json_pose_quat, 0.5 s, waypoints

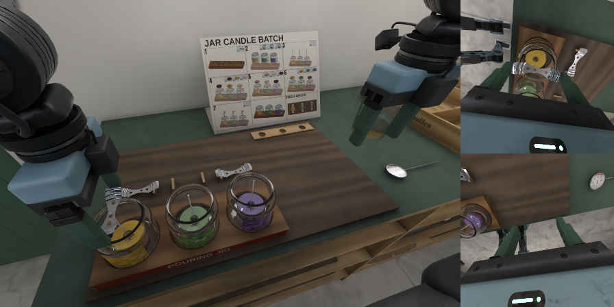R 407 -352 196, 0 0 -100, 0 -100 0, 71. L 415 111 152, -1 0 -100, 100 0 -1, 95. Base. Head -16 42. Camera 211 -23 405, 71 -20 -68, -28 -96 0
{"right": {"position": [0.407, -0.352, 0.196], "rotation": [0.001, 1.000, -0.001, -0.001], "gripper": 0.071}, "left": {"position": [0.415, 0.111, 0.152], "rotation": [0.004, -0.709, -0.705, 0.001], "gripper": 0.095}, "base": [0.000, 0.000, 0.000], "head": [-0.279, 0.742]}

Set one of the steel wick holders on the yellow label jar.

{"right": {"position": [0.407, -0.352, 0.197]}, "left": {"position": [0.415, 0.111, 0.137], "gripper": 0.084}, "head": [-0.276, 0.740]}
